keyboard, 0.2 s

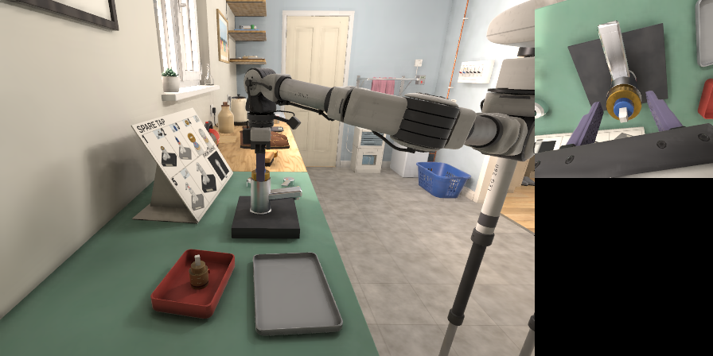R -16 240 715, -1 100 0, 1 0 -100, 65. Camera 383, 0 34 94, 100 -1 0

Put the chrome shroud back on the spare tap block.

> r1
